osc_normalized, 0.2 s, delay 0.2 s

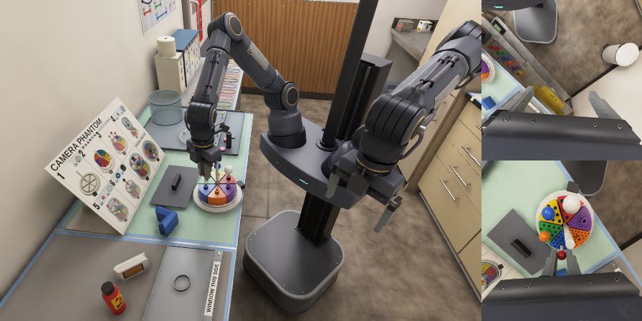R 485 -128 134, 0 0 -100, -16 99 0, 17. L 397 324 307, 0 0 -100, 0 100 0, 110. Base. Camera 854 459 758, -52 -58 -63, -76 64 4

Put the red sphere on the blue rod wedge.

[-0.007, 0.003, -0.058, 0.000, 0.000, 0.000, 1.00, 0.000, 0.000, 0.000, 0.000, 0.000, 0.000, -1.00, 0.000, 0.000, 0.000]
